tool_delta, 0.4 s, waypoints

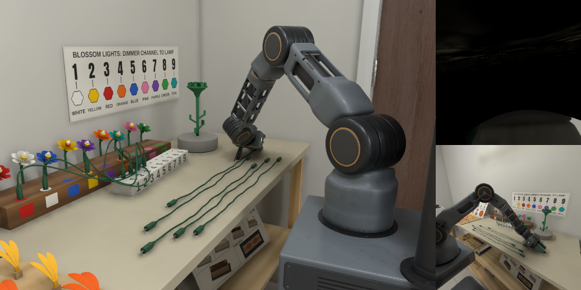R 135 343 1304, 40 48 78, -89 0 45, 20. Base. Camera 366, 0 25 97, 100 0 0

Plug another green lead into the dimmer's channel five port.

R501500501500500500480
